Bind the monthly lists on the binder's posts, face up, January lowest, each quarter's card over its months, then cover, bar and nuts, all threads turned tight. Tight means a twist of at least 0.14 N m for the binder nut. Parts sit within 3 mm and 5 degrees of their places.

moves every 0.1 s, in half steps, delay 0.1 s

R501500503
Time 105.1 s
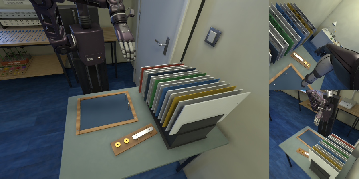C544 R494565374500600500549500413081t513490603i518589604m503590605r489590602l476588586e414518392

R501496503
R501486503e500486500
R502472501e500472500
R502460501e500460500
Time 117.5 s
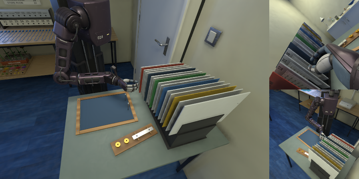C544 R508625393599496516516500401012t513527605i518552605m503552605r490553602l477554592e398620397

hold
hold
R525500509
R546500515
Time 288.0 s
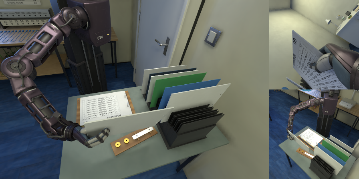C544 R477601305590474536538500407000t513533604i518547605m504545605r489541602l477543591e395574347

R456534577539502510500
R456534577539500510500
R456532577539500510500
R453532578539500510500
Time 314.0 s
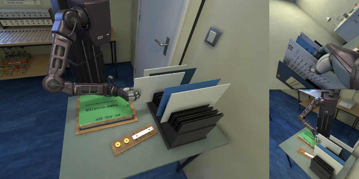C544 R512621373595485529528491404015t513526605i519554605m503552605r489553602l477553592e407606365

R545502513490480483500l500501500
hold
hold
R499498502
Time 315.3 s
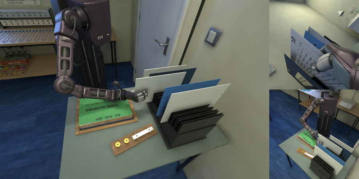C544 R520621376588476542538481410002t513532605i518548606m503546606r489548602l476548592e417608365

Rt501512496i500495497m500499498
R501496503t502516494i499492496m500498497
R486472498t501514495m500496498
R465450491i499491497r501497499l500499500
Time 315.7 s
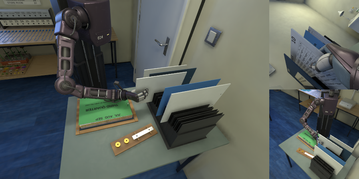C544 R521621376588476542538481410000t513534604i518548605m503546605r489543602l477544592e418608365

R442448483
R426460481t502513495m501496498
R410476476
R400490474
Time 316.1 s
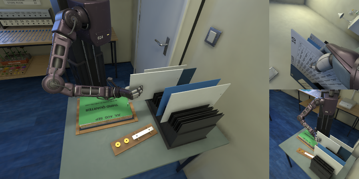C544 R510612373588477542538482410000t512534604i517547605m503545605r489543602l476543592e406602360

R395496472
R393498471e440432478
R393500471
R395500470
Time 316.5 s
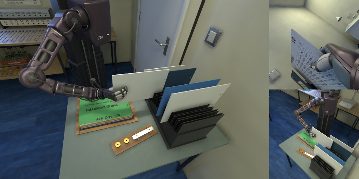C544 R489611366588477542538482409000t512534604i517547605m504545605r489543602l476543592e392589356

R403500473504500500500
R413502480510500502500
R431504488518500503500
R452506495526502505500
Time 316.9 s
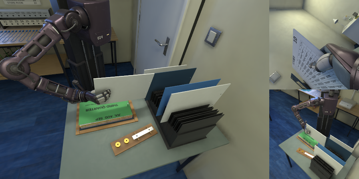C544 R469611361588477541539485409000t513534604i517547606m504545605r490541602l476543592e383576354

R467508501534502508500
R474508504537502510500
R476510505537502510500
R476510505537504510500
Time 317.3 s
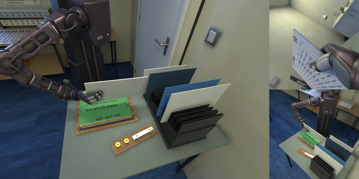C544 R460613360590474535538507408000t513534604i517547606m504545605r490541602l476543592e380570353

R476508505536504511500
R476506505537502510500
R475508507537502510500
R477510508537502510500
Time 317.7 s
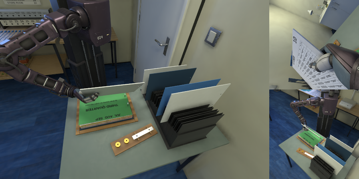C544 R455614360593473525534534412000t513534604i517547606m504545605r490541602l476543592e378565353

R478512506538502512500
R479514504538502512500
R481518505536502511500
R481522505537502510500
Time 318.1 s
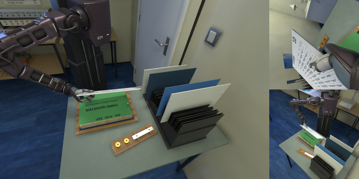C544 R450617361595475517528559424000t513534604i517548606m504545605r490542602l476543592e377559352

R481524505537502510500
R481524505536502511500
R481524505538502512500
R482526505538504512500
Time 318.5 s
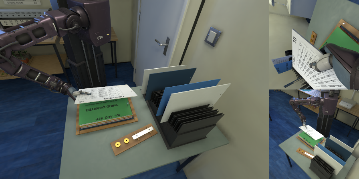C544 R445622361597480509522578442000t513534604i517548606m504545605r490542602l476543592e377556352

R483530504536504511500
R488536503535502511500i500490496m500498499
R492546503535502509500
R498552504533502510500
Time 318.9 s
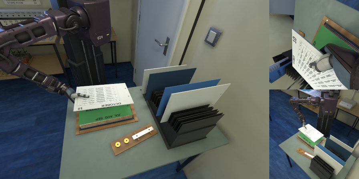C544 R442629362599486502514592464000t513534604i517548606m504545605r490542602l476543592e377554352

R501536503521502507500
R502514501
R502500501
hold
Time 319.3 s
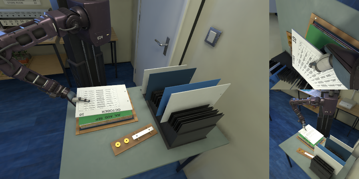C544 R441636362600491499509597479000t513534604i517548606m503546605r489542602l476543592e377557352

hold
hold
hold
R504498502
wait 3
R503504503498498499500
R505512504496496498500
R505510504496496498500t500512495m500497499
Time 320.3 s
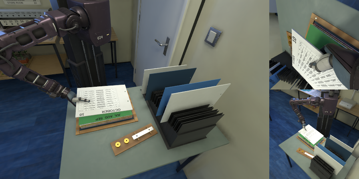C544 R441637362600491500509597478000t513534604i517548606m503546605r489542602l476543592e377557352

hold
hold
R502504501
R502508501
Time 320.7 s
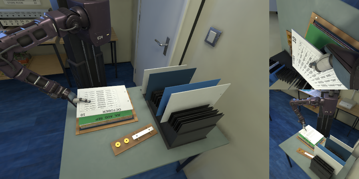C544 R442638362600491502509597477000t513534604i517548606m503546605r489542602l476543592e377559352

R502512501500502500500
R502514501
R502516501
R502516501
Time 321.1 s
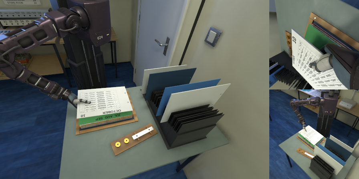C544 R442641362600491501509597476000t513534604i517548606m503546605r489542602l476543592e377561353

R502510501
hold
hold
hold
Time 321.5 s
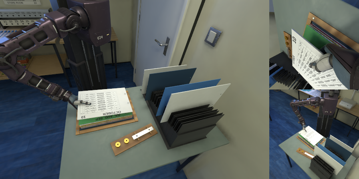C544 R442643362600491501509597476000t513534604i517548606m503546605r489542602l476543592e377564353

R488494497504500515500t500506498i500495498m500499499r500499499
R473492493509500530500t499500500i500499500m500499500r500499500
R459494489509502534500t500498500i500502500m500502500r500502500l500502500
R451500487508502532500t500496500i500505500m500504500r500504500l499504500
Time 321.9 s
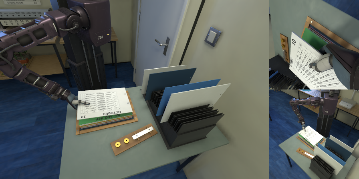C544 R439642361600504501496598480002t513533604i518548606m503546606r489543603l476543592e377558352

R447504486503502528500t500494500i500506500m500506500r500507500l499511500
R447506486499502523500i500504500m500505500r500507500l500510500
R445504485497500518500i500501500r500508499l501506500
R446500483494498513500r501505499l501503500
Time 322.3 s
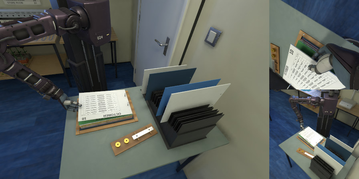C544 R427644358598522499478596482014t512527604i518555606m503553606r489551603l476553592e378549351

R454490486492496503500r501501500
R466480492487494494500i500498499r500499500
R483466495480490487500m500499500r500498500
R497456497475486483500i500499500
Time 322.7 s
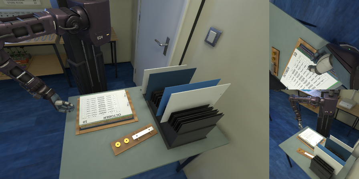C544 R418641355597523501478594474013t513527604i517552605m503553606r490553602l477554592e378545351

R515454491471484481500
R530456480469484480500
R551460459470484478500
R568466440472482479500
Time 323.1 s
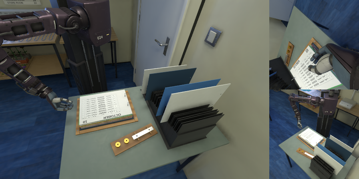C544 R422632352599510509495589454013t513527604i517552605m503552606r490553602l477554592e378543351

R579470428471484481500
R585472424471484481500
R589470421471484481500
R588470423473484482500
